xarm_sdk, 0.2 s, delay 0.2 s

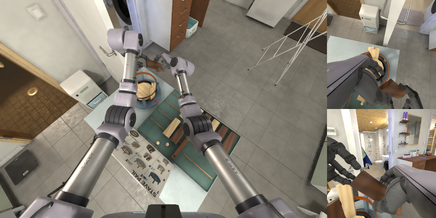R 744 45 262, 8 68 -73, 96 14 24, 43, tips 15 17 124, 23 75 125, 5 75 125, -12 43 56, -28 40 51. L 720 115 319, 26 -72 -65, -8 -68 73, 50, tips 15 -14 124, 23 -79 126, 5 -79 125, -11 -40 66, -27 -38 59. Base. Head 0 69. Camera 216 0 856, 36 0 -93, 0 -100 0
right.set_servo_cartesian([744.2, 44.5, 261.9, 162.0, -40.1, 109.9])
right.set_gripper_position(383)
right.move_thumb(14.6, 16.8, 124.2)
right.move_index(23.0, 75.3, 125.3)
right.move_middle(5.0, 74.9, 125.3)
right.move_ring(-11.8, 43.0, 55.6)
right.move_little(-27.7, 40.0, 50.7)
left.set_servo_cartesian([720.1, 115.3, 318.7, 131.8, -13.6, 7.9])
left.set_gripper_position(443)
left.move_thumb(14.7, -14.2, 124.2)
left.move_index(23.4, -79.2, 125.7)
left.move_middle(5.0, -79.2, 125.2)
left.move_ring(-11.3, -40.4, 65.6)
left.move_little(-27.1, -37.6, 59.1)
base.move(0.0, 0.0, 0.0)
head.move(0.1, 68.8)

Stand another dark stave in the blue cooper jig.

right.set_servo_cartesian([744.2, 44.4, 261.9, 162.0, -40.1, 110.0])
right.set_gripper_position(249)
right.move_thumb(15.7, 30.2, 122.2)
right.move_index(23.1, 68.4, 124.3)
right.move_middle(5.0, 68.7, 124.1)
right.move_ring(-11.6, 42.6, 55.8)
right.move_little(-27.5, 39.8, 50.9)
left.set_servo_cartesian([721.0, 107.1, 310.6, 131.5, -13.5, 8.5])
left.set_gripper_position(239)
left.move_thumb(14.7, -27.5, 124.3)
left.move_index(22.2, -66.6, 125.7)
left.move_middle(5.0, -66.9, 125.2)
left.move_ring(-11.5, -40.3, 65.1)
left.move_little(-27.0, -37.5, 58.4)
base.move(-0.1, 0.1, 0.0)
